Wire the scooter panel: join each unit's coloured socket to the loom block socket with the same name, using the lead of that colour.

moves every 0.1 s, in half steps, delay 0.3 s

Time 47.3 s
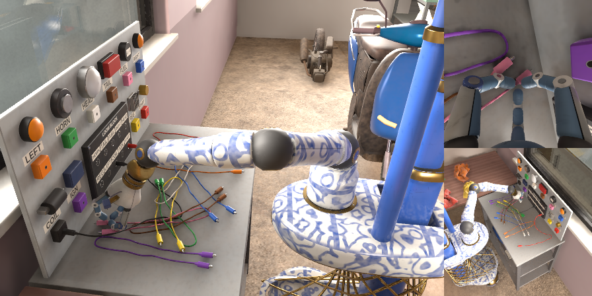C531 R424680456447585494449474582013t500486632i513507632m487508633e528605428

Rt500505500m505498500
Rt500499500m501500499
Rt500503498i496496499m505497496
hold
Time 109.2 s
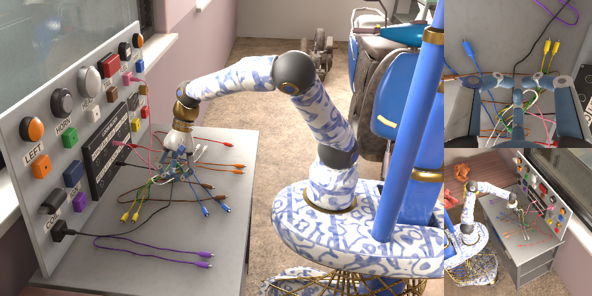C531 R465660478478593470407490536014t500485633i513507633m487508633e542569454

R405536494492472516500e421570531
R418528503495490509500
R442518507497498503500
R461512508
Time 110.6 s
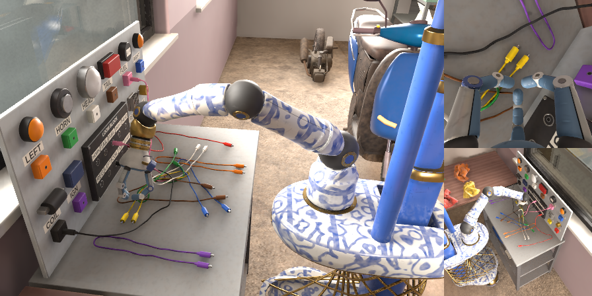C531 R435672471479585451404474496014t500485633i513507633m487508633e516591465

R495534473
R498532482
R499526496t500503500i497499500m502499500
R500518500t500505500i495497500m504498500
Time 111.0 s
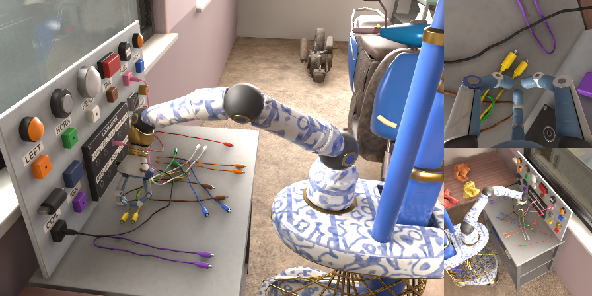C531 R434677465479585452404474496014t500485633i513507633m487508633e515593462

R500516500i499500500e496510494
R500518500t500501501m504497500
R498518499t500498500m504497500
Ri501501502m504497500
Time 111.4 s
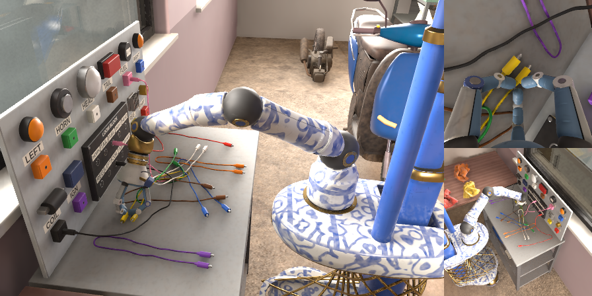C531 R434680464479585452404473496010t500488632i513507632m489507633e514594462

R498516499t500498501i501501502m505497500
Rt500501500i498500500m503499497
Rt500503499i496499499m504498496
R499506497
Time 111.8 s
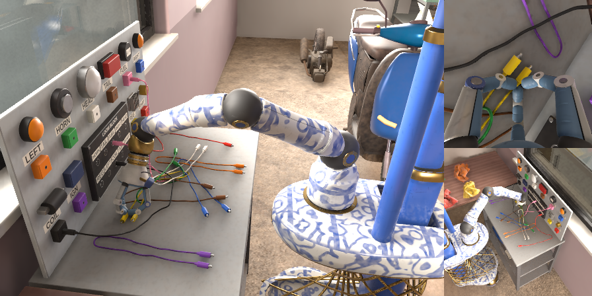C531 R434680464479585452404474496008t500489631i514507631m493504633e514595462

R498498499
R498488499
R500480500499500502500
R500472500t500503498i497498499m505496496
R500470500t500504498m506496496
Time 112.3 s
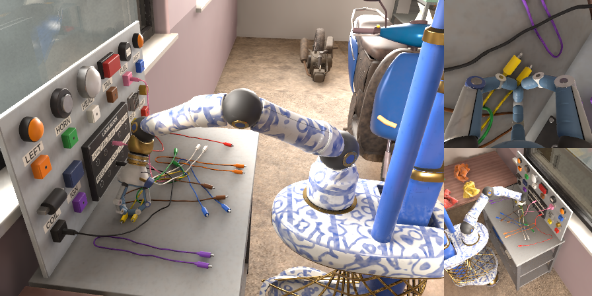C531 R434680464479585452404474496006t500489631i512507630m493505632e515594462

R500468500i497498499m507495495
R500470500t500504498
R500482500t500505498
Ri498499499
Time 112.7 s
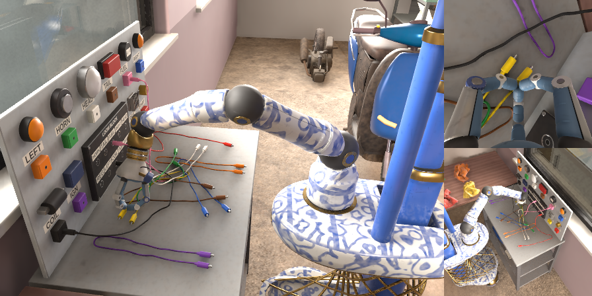C531 R434675464478585452404473496003t500490631i509505629m494505632e516592462

Rm507494494
hold
hold
hold
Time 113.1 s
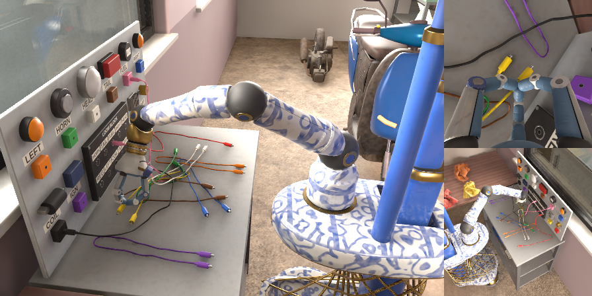C531 R434671464478585452404473496001t500491632i508504629m494505633e517590462

R508492501501504498500t500506496i496498498m509493493
R516484502501512498500m510492492
R518480504503528497500i495498497e532472471
R516480510506546494500t500507496i495498497m511492492e537472460
R514480514506558494500t500508495i494497496m512491490e545468457
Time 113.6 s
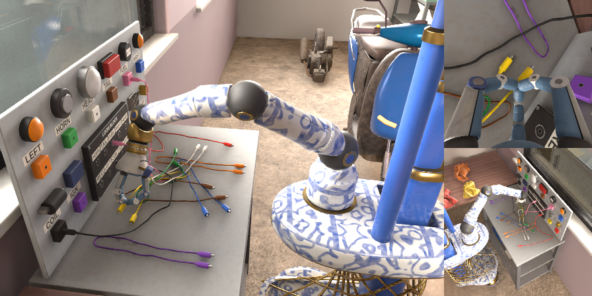C531 R435670464477585453403474500001t500491632i508504629m494505633e519588461

R515478518504566495500t500509493i492496494m514490488e549470458
R511482523501572496500t500511492i490495492m516489485e547476457
R506488525500572500500t500513491i488494491m518488484e541486457
R499494527499570504500t500513490i487493490m519487482e532496456
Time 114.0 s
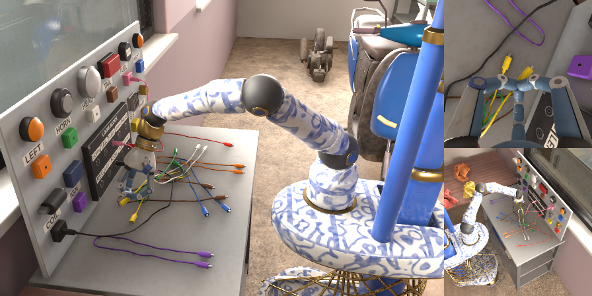C531 R438666467465588467410477537000t500492632i507504629m494505633e528582453

R493498525497570508500t500514489i487493489m520487481e524508456
R486502521494568511500t500515489i486492488m521486480e517518453
R479504516493566513500t500515488i485492487m521486479
R475504510493556513500t500516487i484492486m522485478
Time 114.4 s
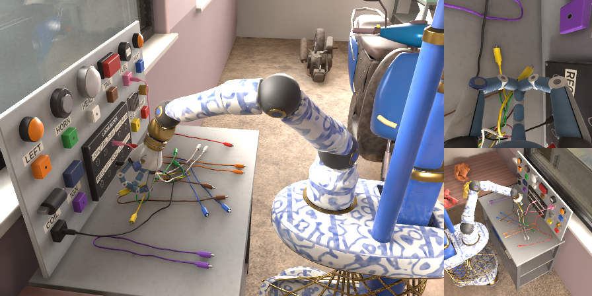C531 R438664474451587488441477577000t500492633i507503630m494505634e535580444

R473502505493544513500
R475502506497526508500
R477502505
Rt500515488i486492487m521486479
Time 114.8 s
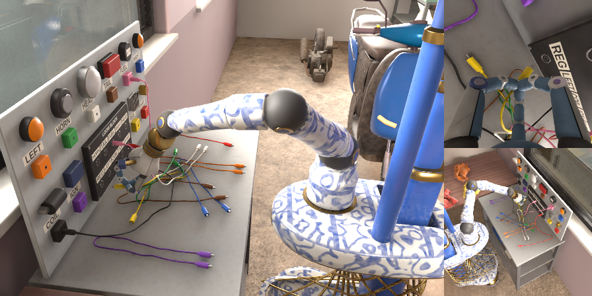C531 R433665477443582506479479595000t500492633i507503630m494506634e536586436

R496500501499500502500t500512491i489494491m517488484
hold
hold
hold
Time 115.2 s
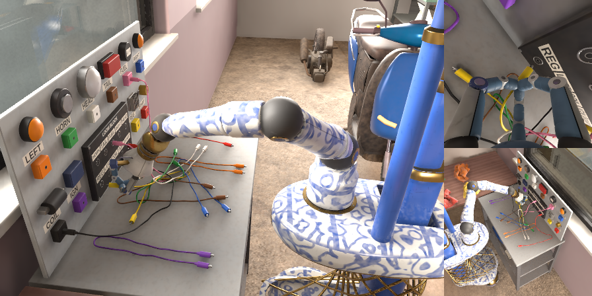C531 R430665477442581508484479596000t500492633i507503630m494506634e534589435

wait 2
R497498501498504499500
R493498502496506499500
R491498501494506498500
R491500501494506498500
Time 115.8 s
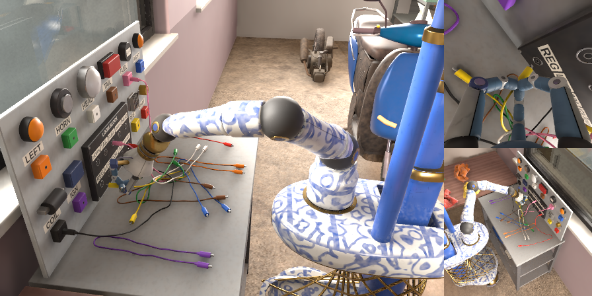C531 R429665477442581508485479597000t500492633i507503630m494505634e534589435

R491498501496504499500
R491500501498502499500
R490500503
R491500501
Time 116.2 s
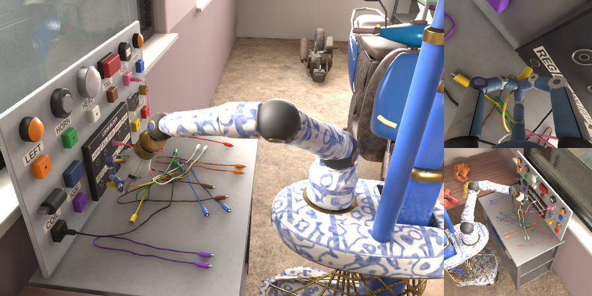C531 R428665477443582508488483598000t500492633i507503630m494505634e532590436

R491500501501500504500
R491500501501500509500
R489498502500500511500t500513490i488494490m518487483
R486500504500500511500t500514488i486493488m520486480
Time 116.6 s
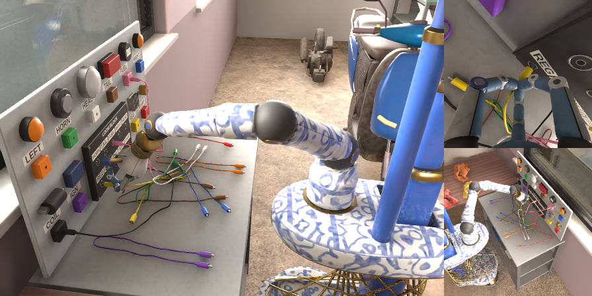C531 R426665478443582508489483598000t500492633i507503630m494505634e531591436

R483500505501500509500t500516487i485492486m522485478
R482500504502500507500i484491485m523485477
R482500504
R481498506
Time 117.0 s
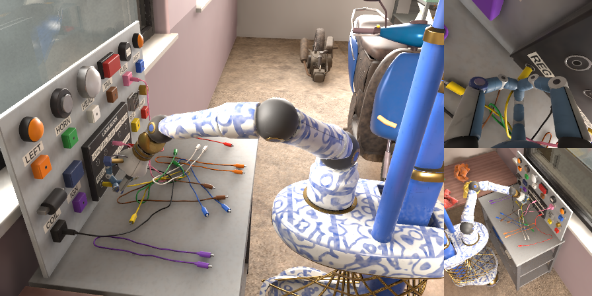C531 R424665478437578508490482598000t500492633i507503630m494505634e531590437

R481498506e490514499
Re490514499
R490498503
R497498501
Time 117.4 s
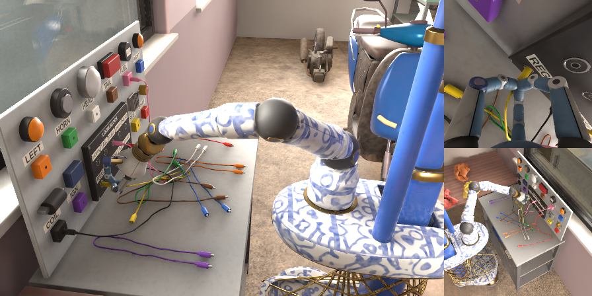C531 R424665478437577508490481598000t500492633i507503630m494505634e531591437

R504500499
R507500498
hold
R504498499t500515488i485493487m521486479
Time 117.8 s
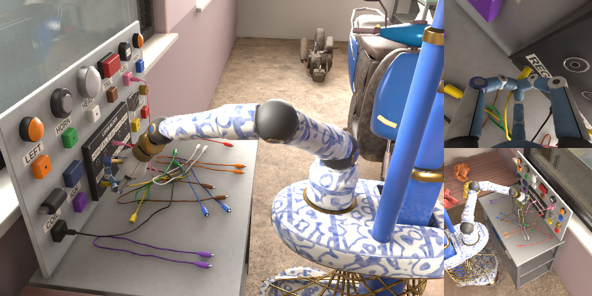C531 R424665478436577509490481598000t500492633i507503630m494505634e531590436

Rt500517486i483491484m523485476
hold
R502498501
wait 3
R500498500
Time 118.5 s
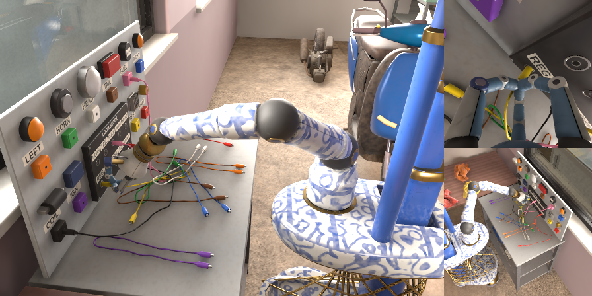C531 R424665478436577509490481598000t500493633i507503631m495506634e532590436

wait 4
R502500501t500514488i485492487m520486480
R504500499t500505493i494497494m509493489
Rt500495498i503503500m496500496
R504498499t500492500i506505502m492502499
Rt500492500m491502499
Rt500495501m492503501
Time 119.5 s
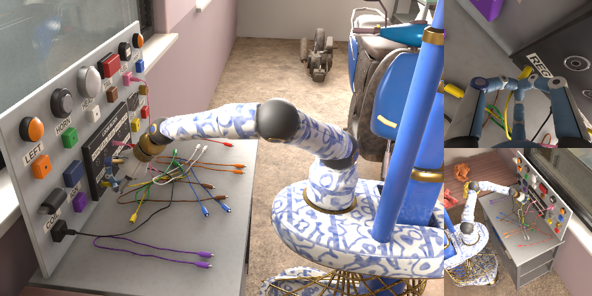C531 R424665478436576509490481598000t500493633i507503631m495505634e532590436

Ri502501501m497501500
Rm500500501
R502500501t500501500
R502498501t500501500m501500500
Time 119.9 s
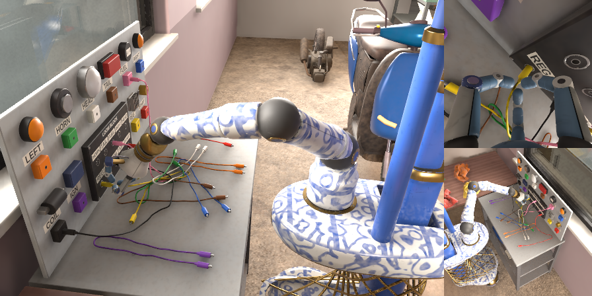C531 R425665478436577509490481598015t500484633i512508633m486508632e532590436

R509494499501498498500
R516490497501492496500
R522486497505478491500
R525484496509460486500
R527486495512442483500
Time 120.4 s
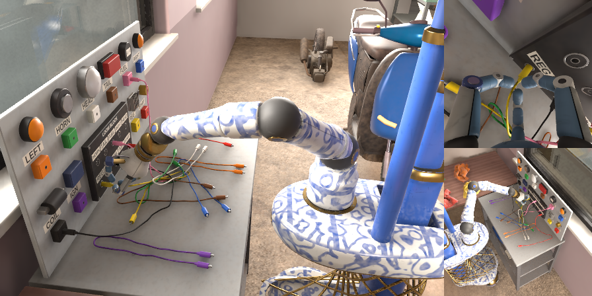C531 R426664478437577508489481598015t500485633i513508633m487508633e534588436

R529488491513430481500e490474545
R530492487512422483500e484482545
R529498485509420486500e481488548
R527506484506420489500e474496550
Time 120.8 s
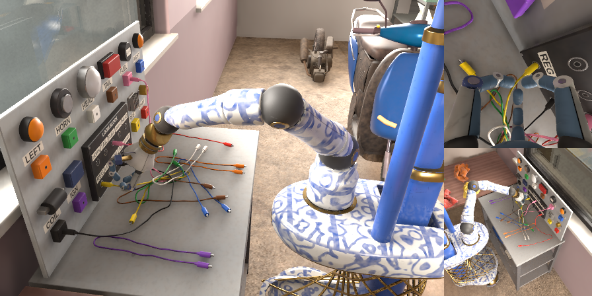C531 R432661476444583494456476587015t500485633i513508633m487508632e534581444

R522512485502420494500e468504548
R520520486499418497500e462514548
R515526486496420501500e455524548
R509530493494430504500e457530544
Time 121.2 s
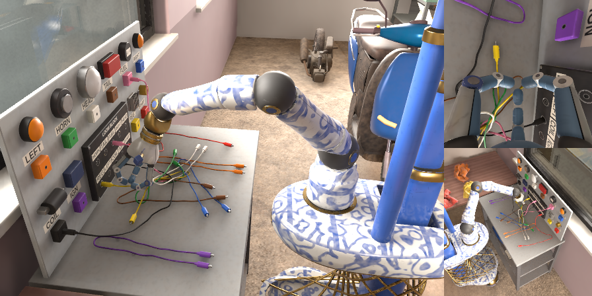C531 R438661472461588472414477546015t500485633i513508633m487508632e529580454

R505532498492444506500e459534538
R499530504492462504500
R493526508495482502500
R493516508
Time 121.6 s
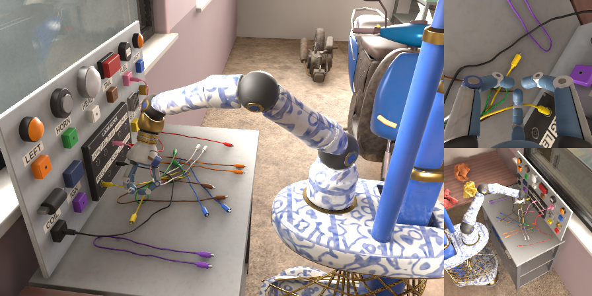C531 R441666469478587455403476500015t500485633i513508633m487508632e522584461

R497506503500500500500
R499502502
hold
hold
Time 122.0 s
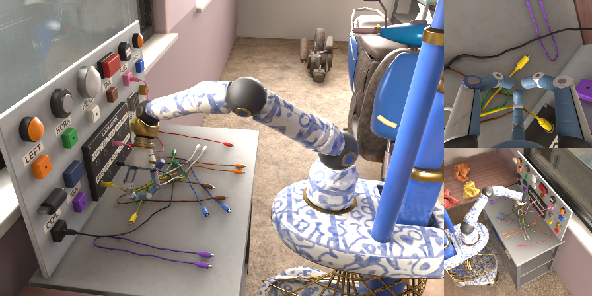C531 R441671470485585449405473484014t500485633i513508633m487508632e517589466

hold
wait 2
R498512482m499499501
R497524467
R498534463
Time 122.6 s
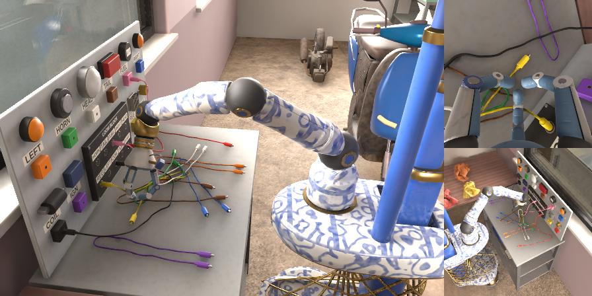C531 R440671470485585449405473484014t500485633i513508633m487508632e517589466

R499536468
R498534480
R500526494t500503500i498498500m504498499
R500518500t500505500i496497500m506497499
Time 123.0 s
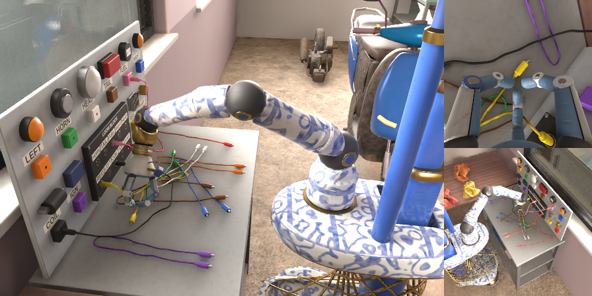C531 R440677464485585449405474484015t500485633i513508633m486507633e516591462

R500516500t500505500i500500501
R500518500t500505500m505497500
Rt500505500i500500501m505497500
R501516498t500503500i501500501
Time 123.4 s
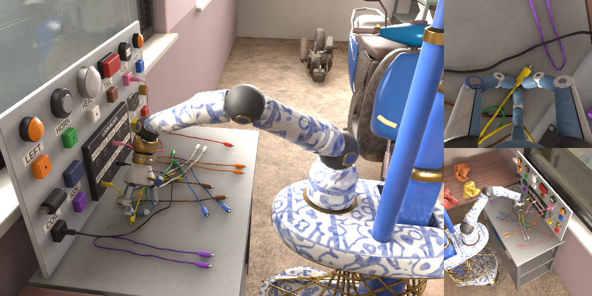C531 R440680463484585449405473485012t500487633i513508632m488507633e516592462

Rt500502498i498499499m503497497
Rt500504497i495497498m505495495
R499512497
R501506498
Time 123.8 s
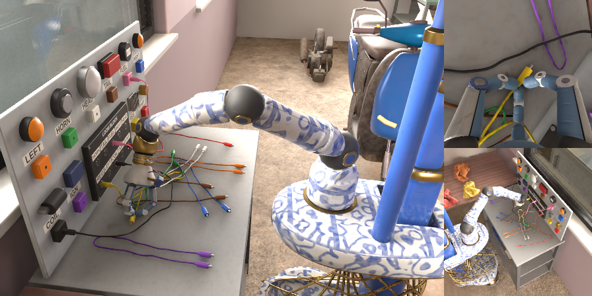C531 R440681463484585449405473485008t500492633i516509631m493506633e515593462

R501496498
R501488498
R499480497e504496495
R500472500i498499500m505495496
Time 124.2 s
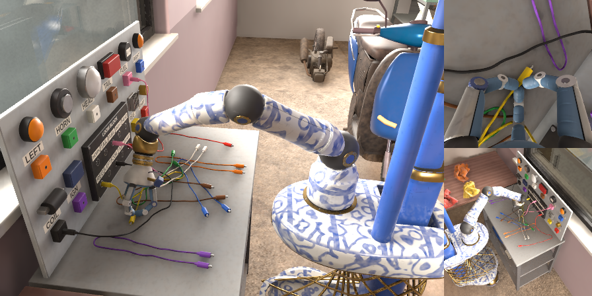C531 R440680463485585449405473484006t500492633i513508630m493506633e516592462

R500470500t500504497i498499500m506495496
R500468500t500505497i498498499m507494495
R500470500t500506496i497498499m507494494
R500480500
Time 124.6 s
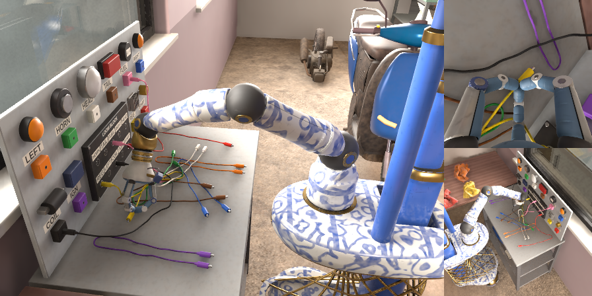C531 R440675463485585449405474485003t500493632i510506629m493506633e517590462

Rm508493494
Rt500506496
hold
Rt500505497m506494495
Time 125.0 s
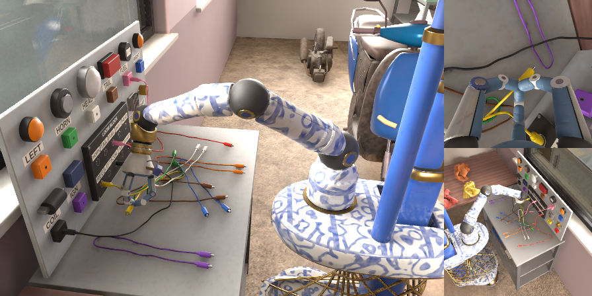C531 R440671463485585449405474484001t500493632i508505629m494506633e518589462

R503500499i501501501m505494496
R512494496
R524486492
R548472485500502500500
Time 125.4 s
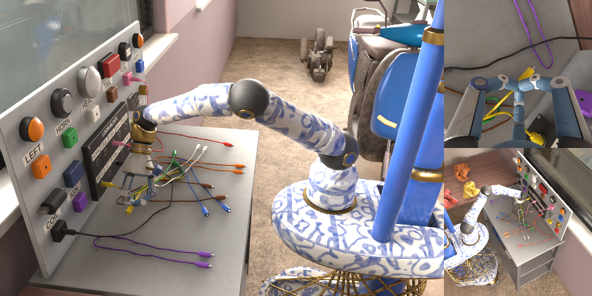C531 R440671463485585449405474484001t500493633i508505629m494506633e518589462

R569458480499506497500t500505497e561440477
R584438491497516497500e582426484
R588422508494524494500e597418501
R584416534493534491500e596424521
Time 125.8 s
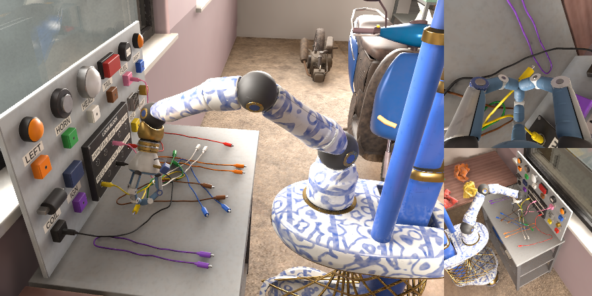C531 R447667460484585449405473486002t500493633i509505630m494506634e523583460

R574418556489540490500m506494495e594432535
R563426575487542489500e580446545
R555434590487542489500e567458549
R549446600487542489500i499500500e551472548
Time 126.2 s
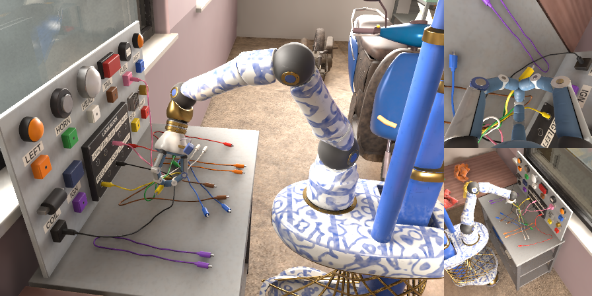C531 R466649466475583449403478511002t500493633i509505630m494507634e547564463

R544458609485542488500
R537472617483542488500
R529484621482542490500
R523496621482540491500e455514524
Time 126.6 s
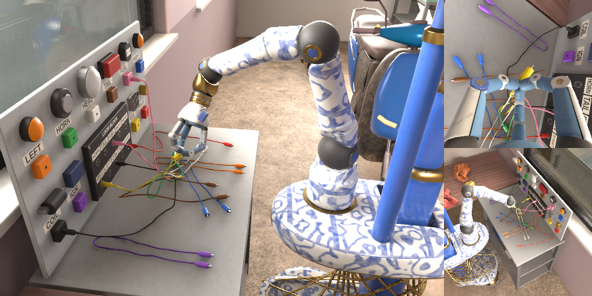C531 R476638483467580450409486538002t500493633i509506630m494507634e557557470

R519508621480540491500i500499500e433524527
R510524620480540491500e418536539
R503534618480540491500e416544553
R493542614479538493500e415554565
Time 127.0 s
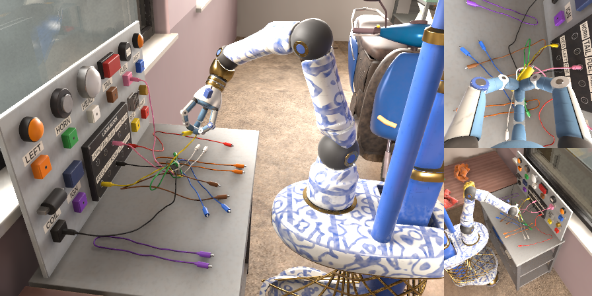C531 R482636511456575450426501568001t500493633i509506630m494507634e551559479

R484550611477538492500e422560576
R467558605475538493500e431568582
R453560596477538494500e440572579
R433556582477536494500e450574569
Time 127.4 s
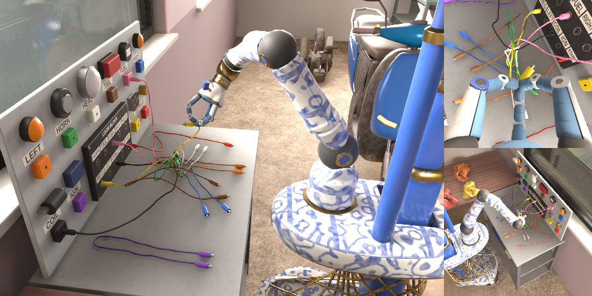C531 R481643533448571452445515582001t500493633i509505630m494507634e537567488

R413548565479530495500e458570557
R398536549486522497500e465566545
R390522535492514499500e472562532
R399510522497508501500
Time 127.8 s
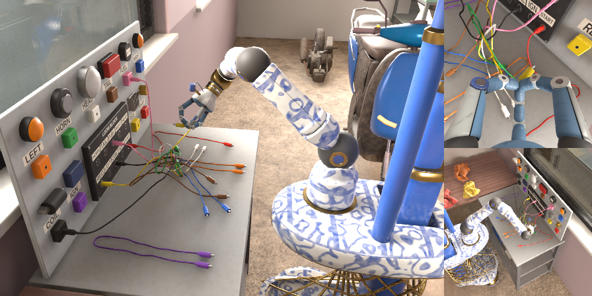C531 R466656554439564454471536589001t500493633i509505630m494507634e522586509

R417504513
R441498505
R461498501
R481496500
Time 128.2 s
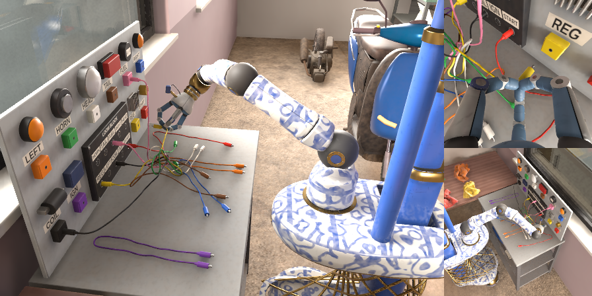C531 R446660560437563455477541588001t500493633i509505630m494507634e517598516

hold
hold
hold
hold
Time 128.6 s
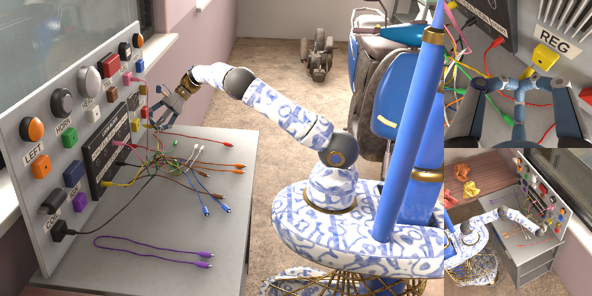C531 R441660560436563455477540589001t500493633i509505630m494507634e516601517

hold
hold
hold
hold
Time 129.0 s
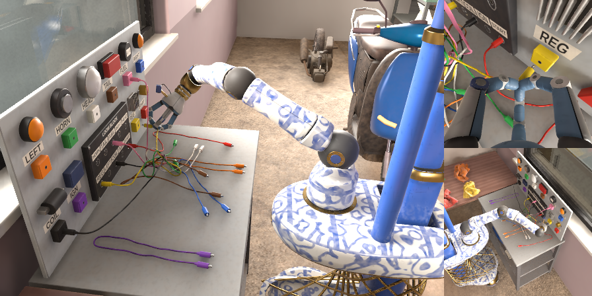C531 R441660560436563456477540589001t500493633i509505630m494507634e516600517

hold
R497500501497502497500
R495498502494502492500
R493498502490504486500
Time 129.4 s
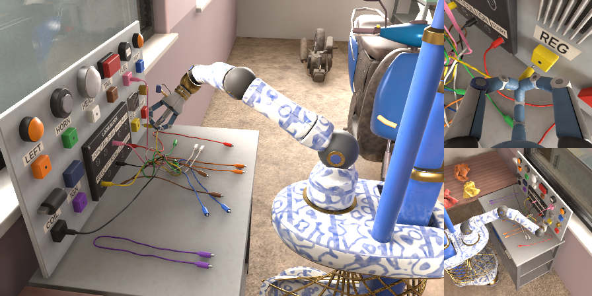C531 R441660560436563456477540589001t500493633i509505630m494507634e516600517

R492498504489504483500
R491500501490504486500
R493500502493502489500
R493498502
